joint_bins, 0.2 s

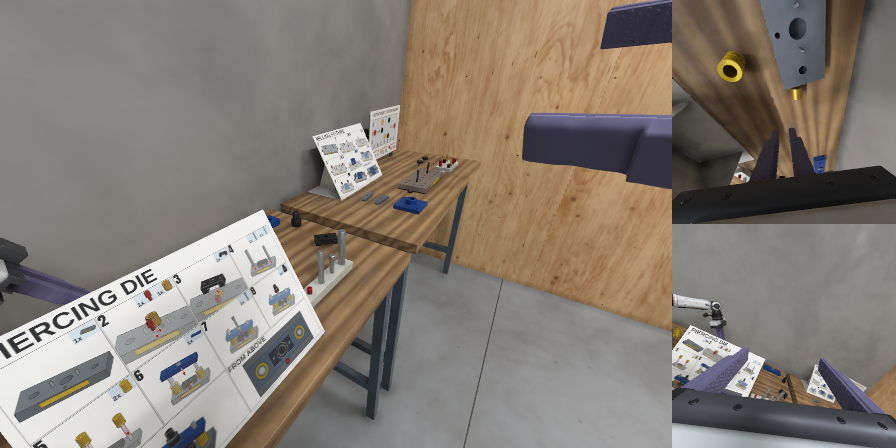R joints 66 47 3 139 -93 80 7, 371 -129 1395, 67 74 -7, 69 -59 42, 128. L joints 41 72 -23 72 -88 78 134, 539 538 1009, 48 -27 -84, 57 82 7, 19. Torso joints 401. Base. Head 5 28. Camera 161 9 1398, 88 8 -47, 9 -100 0

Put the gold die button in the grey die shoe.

128 128 128 128 128 128 128 255 143 111 122 91 119 131 102 83 128 128 128 128 128 128
